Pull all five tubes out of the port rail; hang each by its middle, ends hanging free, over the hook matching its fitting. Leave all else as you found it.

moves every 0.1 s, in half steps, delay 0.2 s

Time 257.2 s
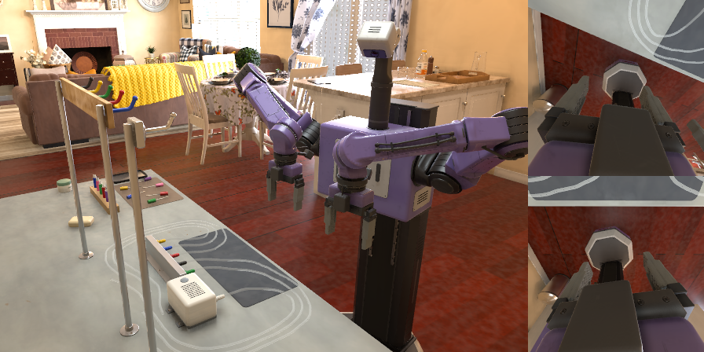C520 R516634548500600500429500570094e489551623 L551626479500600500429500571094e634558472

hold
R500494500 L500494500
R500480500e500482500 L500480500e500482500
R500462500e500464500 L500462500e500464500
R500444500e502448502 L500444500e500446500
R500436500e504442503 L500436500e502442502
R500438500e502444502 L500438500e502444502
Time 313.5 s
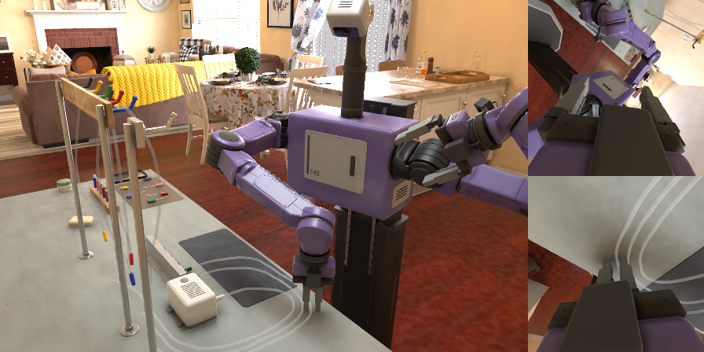C520 R530666466500600501401500511017e475584523 L575569455437554555441420511094e661597458

hold
R500502500500500500484
hold
hold
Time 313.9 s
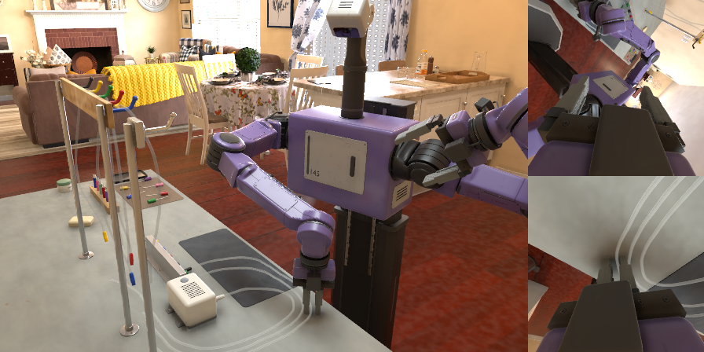C520 R530668466500600500401500511017e475585523 L575568455437554555441420511094e661597458

hold
R500498500
R498474500500498502500
R496442499497494506500
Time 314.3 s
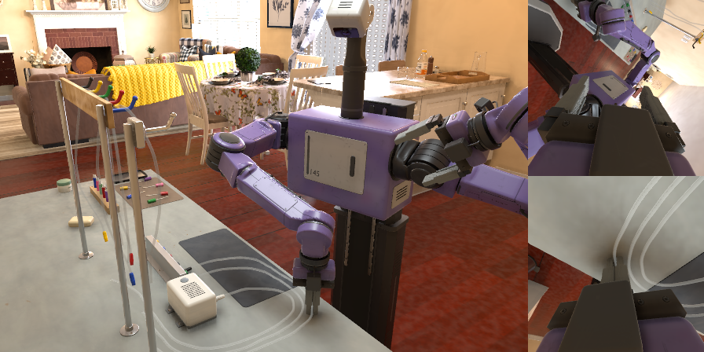C520 R530668466500600500401500511005e475585523 L575568456437554555441420511094e661597458

R494404501496492510500e497438508
R489378504496488513500e498424512
R482366513497488516500e495416519
R471362517497486516500e491410529
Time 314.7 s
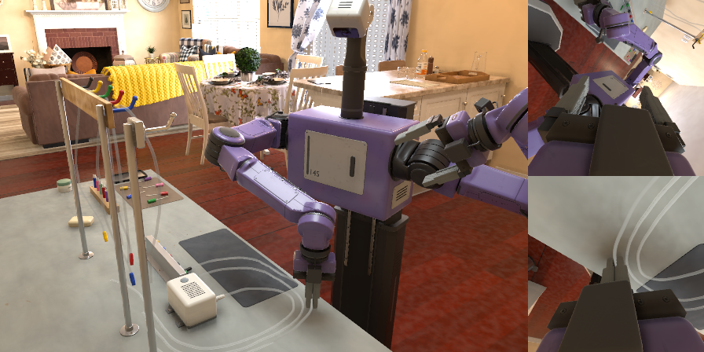C520 R529660466497600499400498508005e475580523 L575568455437554556441420511094e660597458

R459364528497486516500e483412540
R448366534497486518500e475414553
R438374544497486518500e469420562
R429380551497486518500e464426571
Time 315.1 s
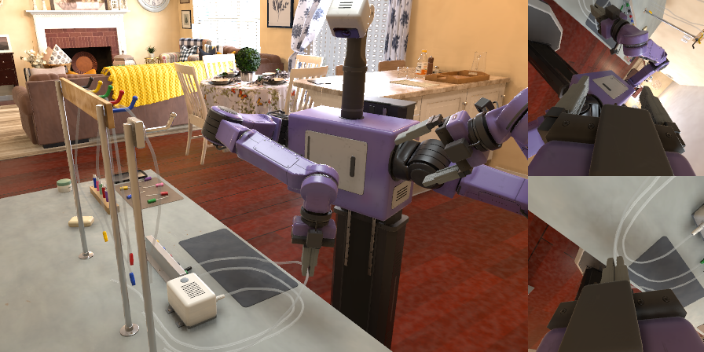C520 R526639468489599496401489501005e473566528 L575568455437554556441420511094e660597458

R422390556499488516500e460434581
R415392559499488516500e459442586
R413396560499488516500e460448593
R412396562497488516500e463454597
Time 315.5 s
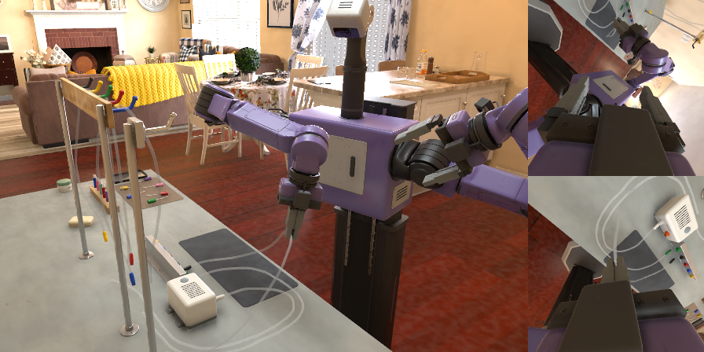C520 R515619475481598492402480494005e467554539 L575568455437554556441420511094e660597458

R412398562497488516500e467460600
R411398562497486516500e469468602
R409400562497486518500e473476603
R406402563499488518500e475484603
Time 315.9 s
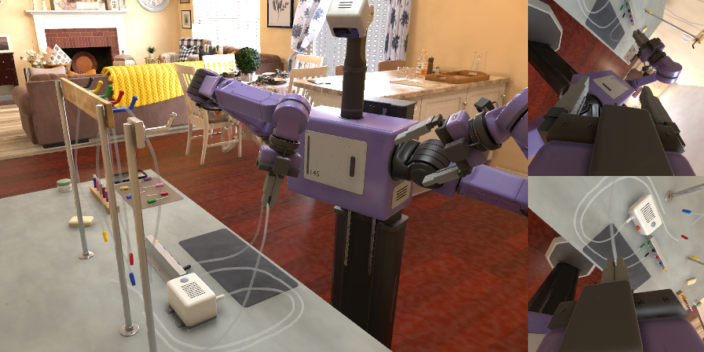C520 R501603485473596489405472488005e460547554 L575568455437554556441420511094e660597458

R406406565499488518500
R404406565497488516500
R402410567497488516500
R400412566497488516500e482516596
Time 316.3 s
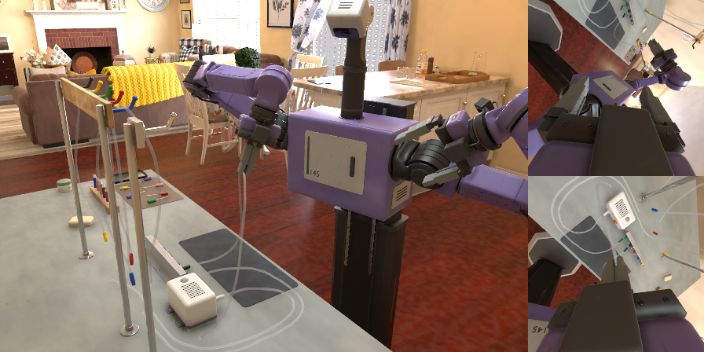C520 R486587495466593485409463481005e456544571 L575568455437554556441420511094e660597458

R397416568497488516500e483524590
R393420567497488516500e484532584
R391422569497488518500e486534583
R391426569497488518500e489538577
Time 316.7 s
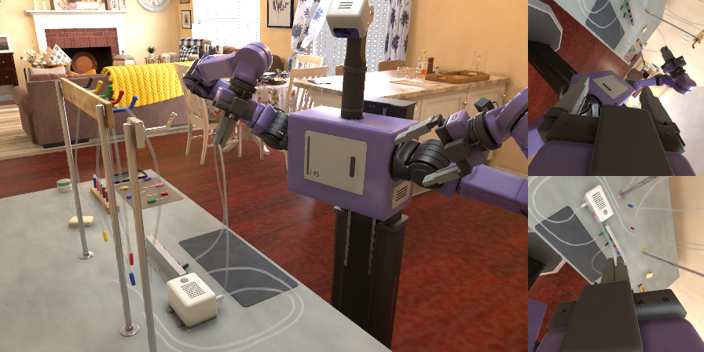C520 R471573505460589480414456476005e453545587 L575568455437554556441420511094e660597458

R389428571497486518500e490542571
R389432571497488516500e491544563
R385434572497488516500e493546556
R385436572497488516500
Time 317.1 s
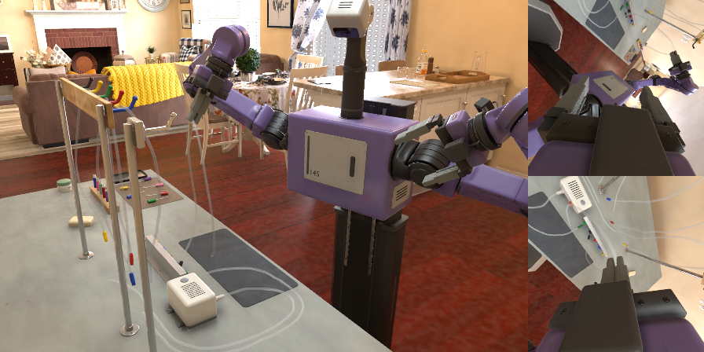C520 R454561516454585475420447470005e451551599 L575568455437554556441420511094e660597458

R385438572497488518500
R385438572497488518500
R385438570497488518500
R387438570497488516500
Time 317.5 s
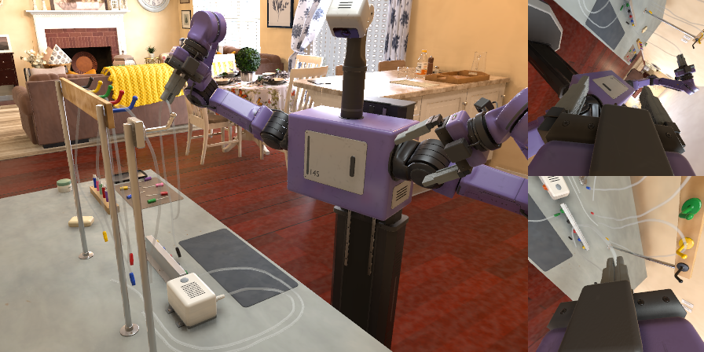C520 R435550527449580469427441466005e449558608 L575568455437554556441420511094e660597458

R389440569497488516500e496524512
R396442566495488515500e495520505
R412454556496492513500
R432464543496494510500
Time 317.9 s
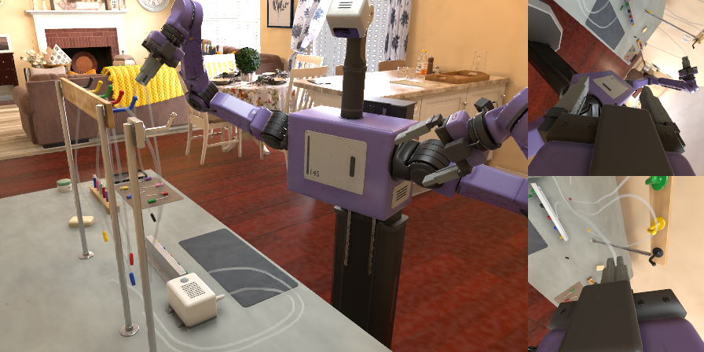C520 R417540538445575464435434462005e449563612 L575568455437554555441420511094e660597458

R459478526499496508500
R480488511
hold
hold
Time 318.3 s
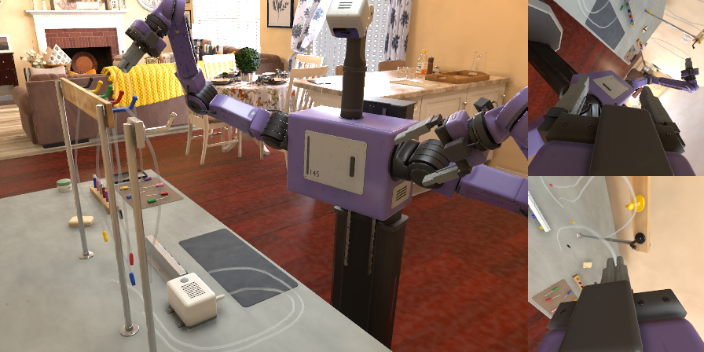C520 R405534546442571460441430460005e449565612 L575568456437554555441420511094e660597458

hold
hold
hold
hold
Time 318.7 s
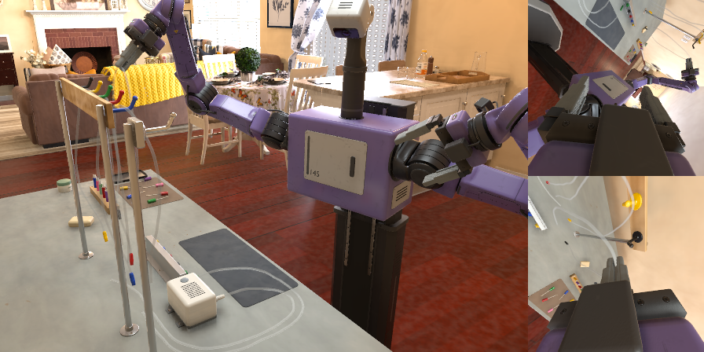C520 R404533546441570460442429460005e449565612 L575568455437554555441420511094e660597458

hold
hold
hold
hold
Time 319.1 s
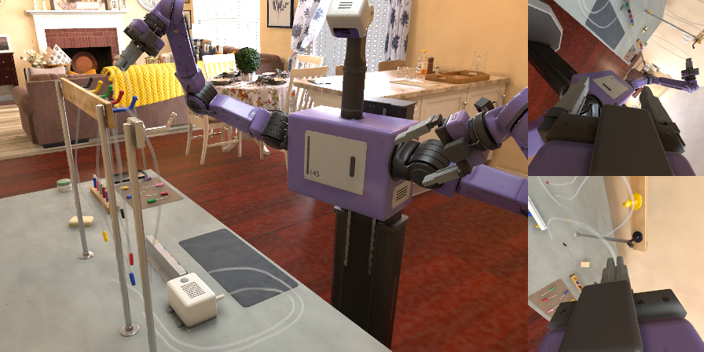C520 R404533546441571460442429460005e449565612 L575568455437554555441420511094e660597458

hold
R476500484
R451500465
R427500449
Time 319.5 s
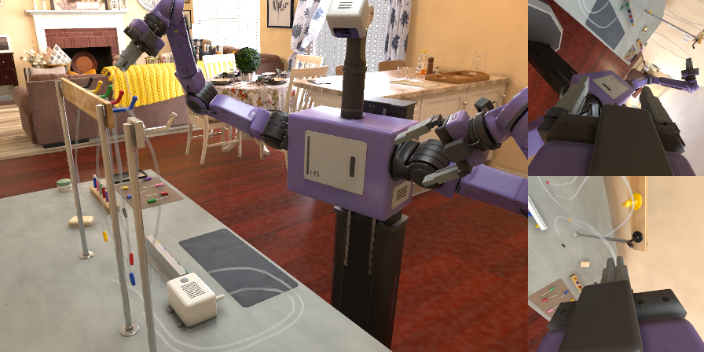C520 R404533546441571460442429460005e449565612 L575568455437554555441420511094e660597458

R415502441
R413502441e485486433
R418502444e487488431
R439508443
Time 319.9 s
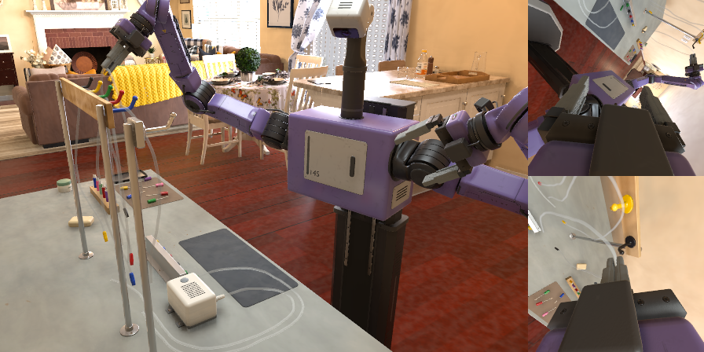C520 R395533540442571460441430459005e447563605 L575568455437554555441420511094e660597458

R463516443
R489524445
R506532452
R509538469
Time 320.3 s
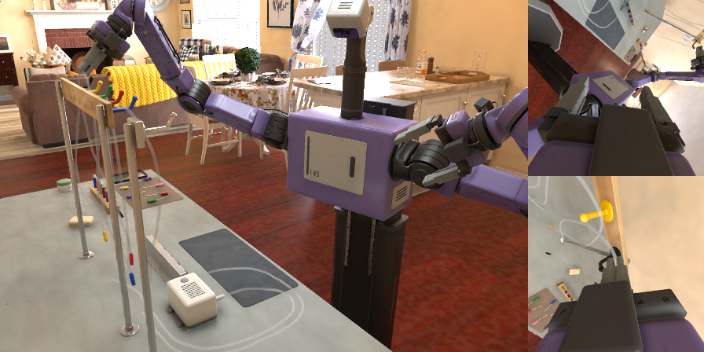C520 R384534530442571460442430460005e445561596 L575568455437554555441420511094e660597458

R507542483500500500512
R503532494
hold
R500508500
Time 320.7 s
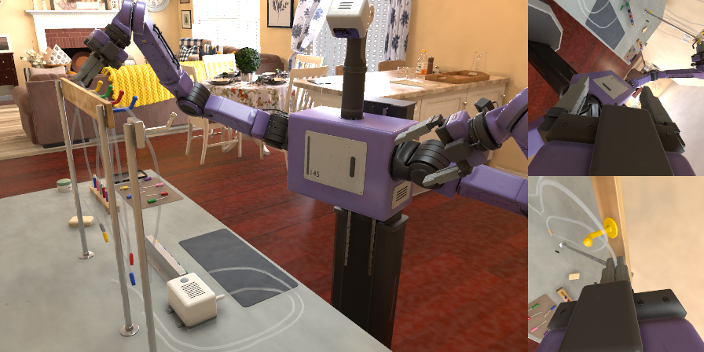C520 R385540524441570460442429460017e445563595 L575568455437554555441420511094e660597458

hold
hold
hold
hold
